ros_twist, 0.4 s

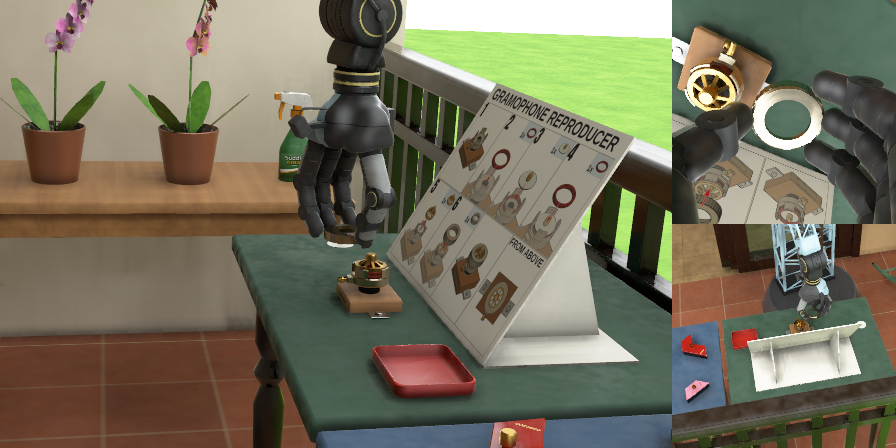R 600 -266 91, 0 0 -100, -21 98 0, 51, tips 0 -36 176, 30 29 177, 0 39 179, -30 28 177. Camera -1 -1462 453, 42 87 -26, 90 -42 5

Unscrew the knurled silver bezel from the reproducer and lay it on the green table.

twist: {linear: {x: -0.011, y: 0.089, z: -0.025}, angular: {x: -0.01, y: 0.00, z: -1.72}}
gripper: {position: 0.037}
thumb: {thumb_x: 0.000, thumb_y: -0.003, thumb_z: 0.000}
index: {index_x: 0.000, index_y: 0.000, index_z: 0.000}
middle: {middle_x: 0.000, middle_y: 0.007, middle_z: 0.001}
ring: {ring_x: 0.000, ring_y: 0.000, ring_z: 0.000}
